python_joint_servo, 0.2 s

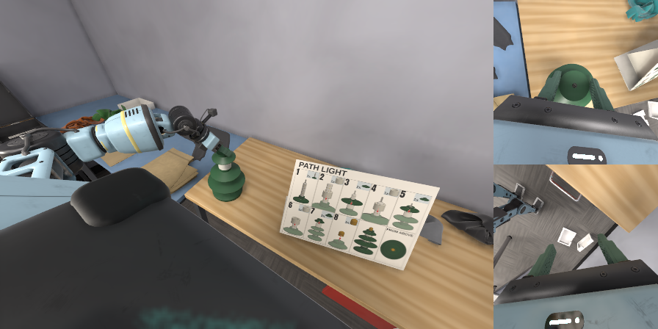R joints 47 96 -43 123 -89 83 -21, 304 -467 1032, 1 -1 -100, 76 -65 1, 80. L joints 52 81 -44 110 -102 53 9, 488 430 1047, 58 -20 -79, -32 -95 0, 54. Torso joints 508. Base. Head 34 41. Camera 95 48 1441, 62 43 -66, 57 -82 0
right.servo_j([0.826, 1.681, -0.748, 2.144, -1.558, 1.446, -0.366])
right.gripper.move(0.080)
left.servo_j([0.907, 1.416, -0.774, 1.913, -1.780, 0.917, 0.151])
left.gripper.move(0.054)
torso.move(0.508)
base.move(0.000, 0.000, 0.000)
head.move(0.602, 0.721)

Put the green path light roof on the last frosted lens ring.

left.servo_j([0.906, 1.412, -0.775, 1.906, -1.772, 0.920, 0.145])
left.gripper.move(0.048)
head.move(0.601, 0.721)
